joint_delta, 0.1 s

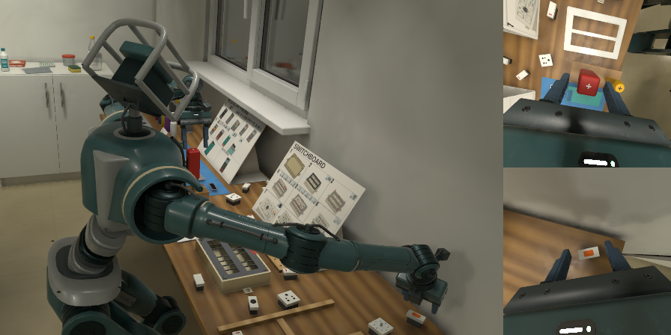R joints 86 46 -101 41 -60 53 -42, 667 -438 70, 47 24 -85, 46 -89 0, 62. L joints 132 90 -107 123 -64 102 129, 307 339 245, 1 -26 -97, -100 1 -1, 64. Torso joints 271. Base. Camera -194 -1115 814, 41 83 -38, 91 -41 9

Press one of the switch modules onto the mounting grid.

R499500500499501500499500 L574429439479531486532500 B500500500
